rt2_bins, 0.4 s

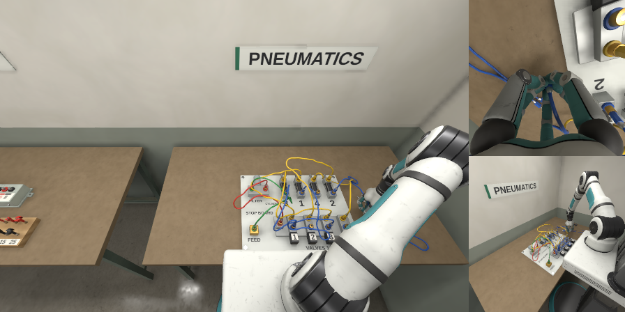R 400 -434 73, -12 -4 -99, 94 33 -12, 8, tips 0 -8 141, 9 -4 145, 10 10 143, -8 11 143, -9 -4 144. Base. Camera 19 184 933, 64 0 -77, 0 -100 0

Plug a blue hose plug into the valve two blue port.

0 127 129 160 128 128 128 255 128 122 133 137 124 138 132 135 137 124 136 136 119 132 137 128 128 128
